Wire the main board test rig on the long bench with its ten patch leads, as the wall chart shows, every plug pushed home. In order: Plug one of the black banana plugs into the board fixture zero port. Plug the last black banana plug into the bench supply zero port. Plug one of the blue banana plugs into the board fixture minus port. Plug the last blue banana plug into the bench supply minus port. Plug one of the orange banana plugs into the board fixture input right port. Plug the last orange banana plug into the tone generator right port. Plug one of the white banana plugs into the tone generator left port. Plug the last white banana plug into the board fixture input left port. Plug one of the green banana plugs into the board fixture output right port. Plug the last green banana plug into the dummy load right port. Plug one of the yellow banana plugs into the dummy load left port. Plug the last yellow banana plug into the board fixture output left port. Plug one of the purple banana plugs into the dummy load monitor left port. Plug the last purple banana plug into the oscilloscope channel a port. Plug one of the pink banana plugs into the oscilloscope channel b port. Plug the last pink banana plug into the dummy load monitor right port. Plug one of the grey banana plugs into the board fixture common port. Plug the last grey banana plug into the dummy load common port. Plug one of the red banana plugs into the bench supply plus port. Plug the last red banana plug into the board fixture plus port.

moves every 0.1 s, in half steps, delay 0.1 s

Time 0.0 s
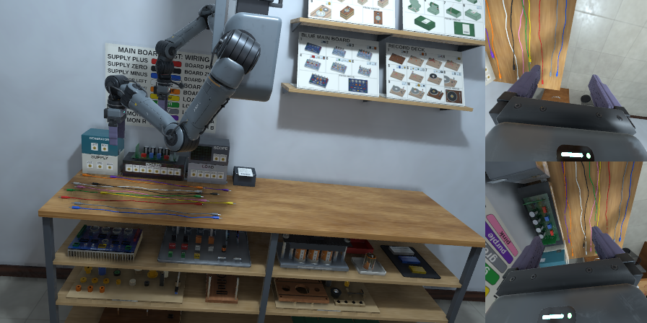C519 R414598677500600500506500400094e460481712 L390610584500600500506500400094e460585535

hold
B501501498
B502502493
B504505486
B506507480
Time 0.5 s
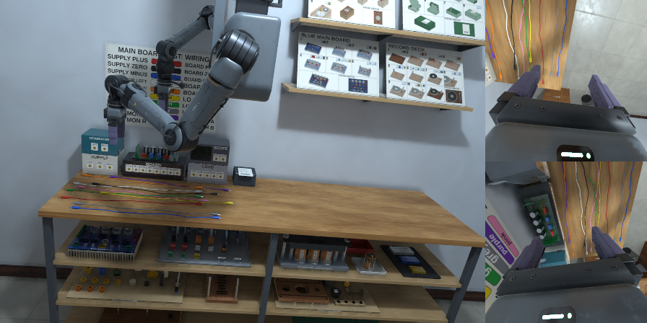C519 R415598677500600500505500400094e460481712 L389610585500600500505500400094e459585535

B509510473
B511512466
B513514460
B514516454
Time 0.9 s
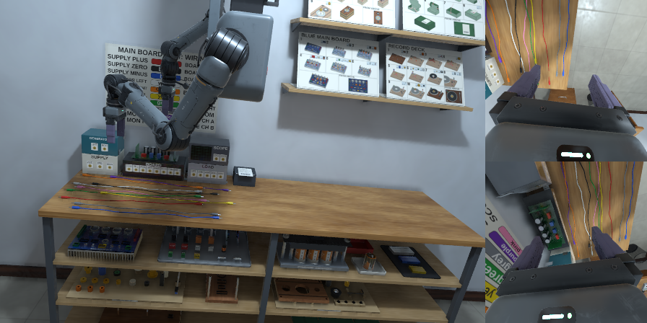C519 R421598680500600500495500400094e468481711 L386610590500600500496500400094e452585535

B516518448
B518519443
B520520439
B521522434
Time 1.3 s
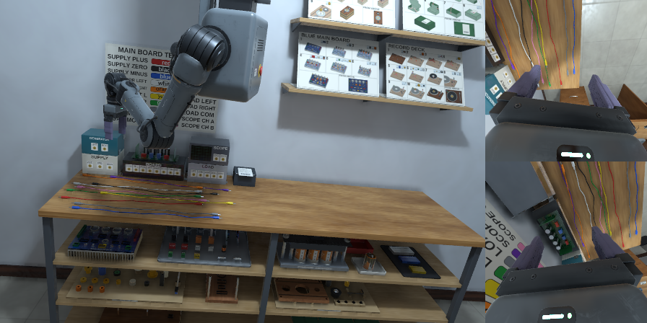C519 R431598685500600500479500402094e482481708 L383610602500600500479500402094e439585536

B523524430
B524525427
B525526423
B525526421
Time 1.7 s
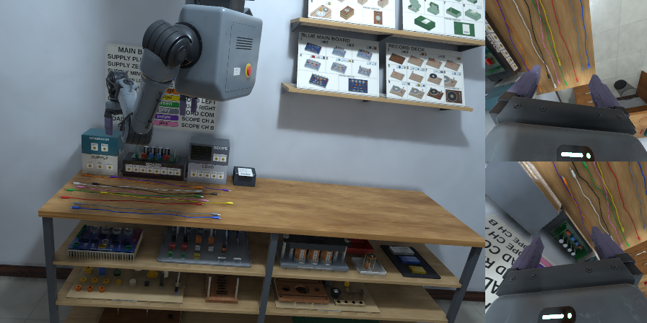C519 R446598688500600500458500409094e500481699 L380610617500600500458500409094e421585541

B526526419
B527527418
B528528417
B527528417
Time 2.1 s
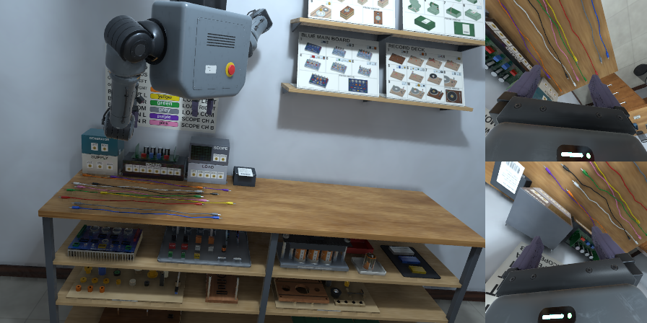C519 R463597687500600500437500422094e519481685 L382610635500600500437500422094e403585551

B527527418
B527527418
B526527419
B525526422
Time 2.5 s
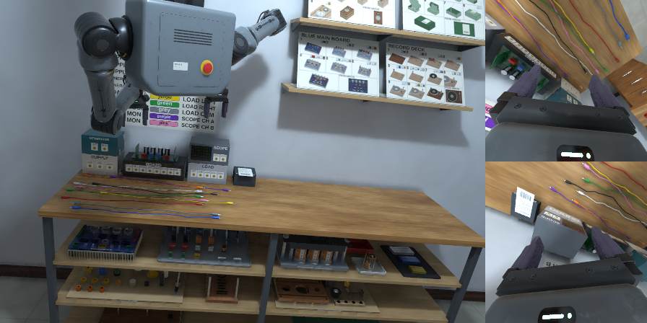C519 R480597682500600500419500441094e533481666 L388610652500600500420500441094e387585566

B525525425
B524524428
B522523431
B520522435
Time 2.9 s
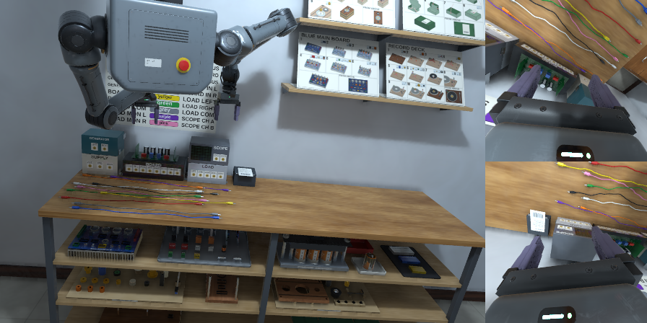C519 R493597675500600500408500461094e542481646 L397610666500600500408500460094e376585582

B519521440
B518519445
B516517451
B514515456
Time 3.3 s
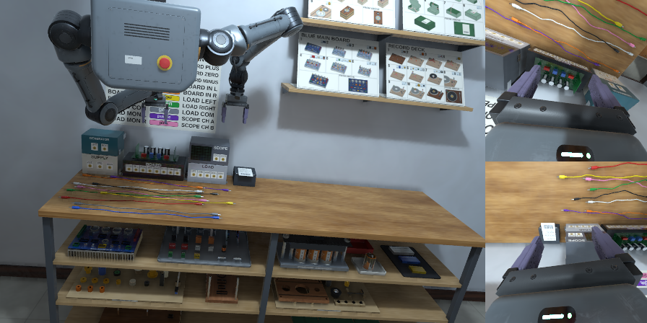C519 R502598666500600500402500478094e545481629 L406610675500600500403500478094e370585597

B511513462
B510511468
B508509475
B506506482
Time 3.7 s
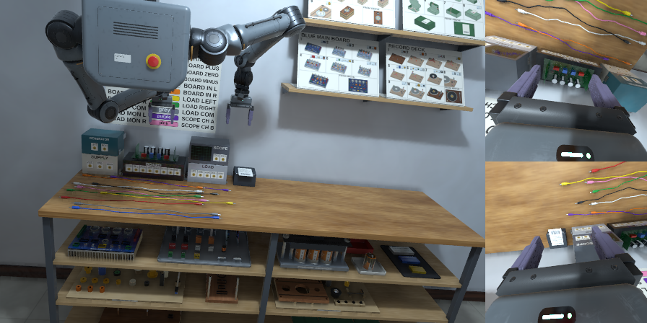C519 R507598660500600500401500489094e545481618 L413610680500600500401500489094e368585607

B503504488
hold
hold
hold
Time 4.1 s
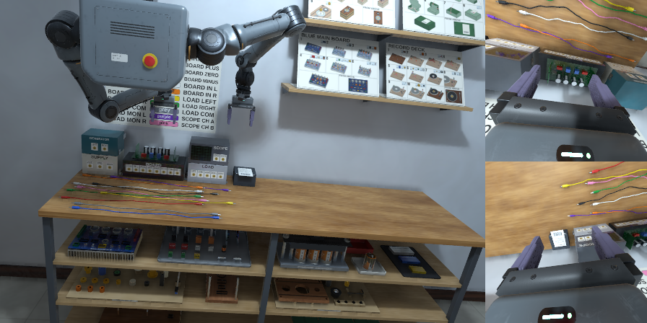C519 R509598659500600500400500492094e545481614 L415610681500600500400500492094e368585610

hold
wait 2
R497502500502498501500
R493506502503498502500
R490510503505496506500
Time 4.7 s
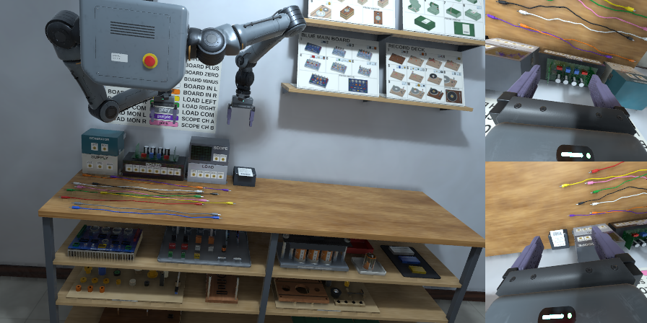C519 R508598659499600501400499491094e545481614 L415610681500600500400500491094e368585610

R485514506508494509500e518528483
R481516508510492510500e523538480
R476518509511490511500e525544477
R471520511515490514500e526550472
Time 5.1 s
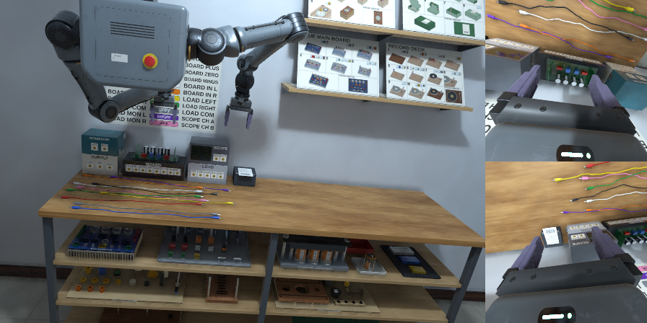C519 R505601660492599507401493486094e549486611 L415610681500600500400500491094e368585610

R469522511519490515500e527558465
R466522514522490514500e526564459
R464520518522490514500e523570460
R461516521525490514500e522580451
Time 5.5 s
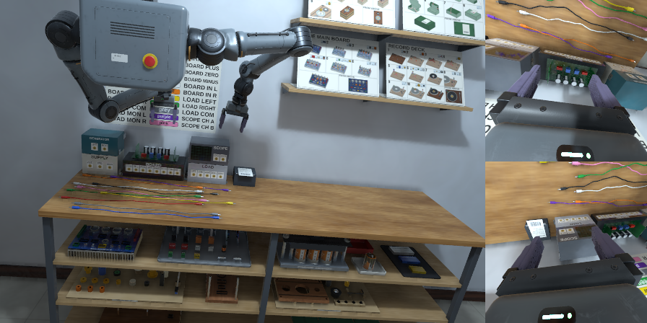C519 R497606663481596520404486476094e554499604 L415610681500600500400500491094e368585610

R463514522527492511500e519582446
R461512521528496509500e510590445
R463508522528498509500e504594442
R466506524530500508500e495594441
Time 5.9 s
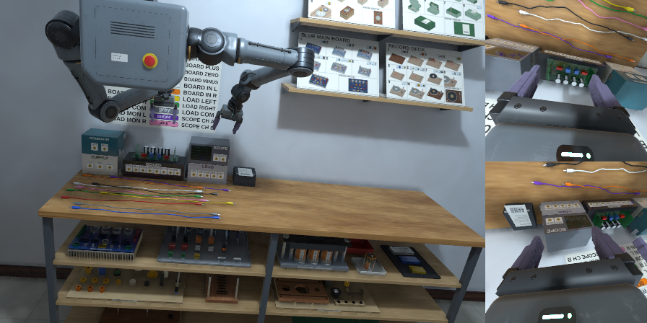C519 R489608668472588538407484468094e558517594 L415610681500600500400500491094e368585610

R474506521526504505500e488592440
R476502522526506502500e479594441
R480500520524508501500e471594440
R483500515521510499500e464588442
